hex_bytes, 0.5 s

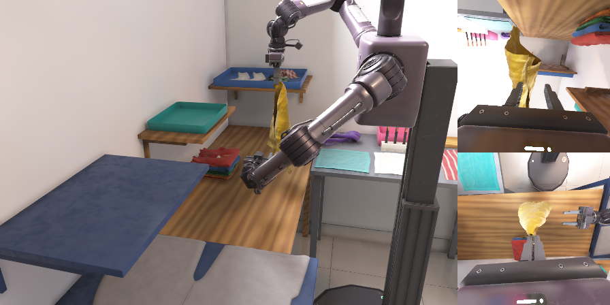R 185 356 1583, 0 100 0, -24 0 -97, 2. L 123 618 1431, 30 2 95, -95 0 30, 44. Base. Camera 1624, -1 39 92, 100 3 0

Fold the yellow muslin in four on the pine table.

7FF7FB801800800800FFF81985899D8067CD7F2999800800800
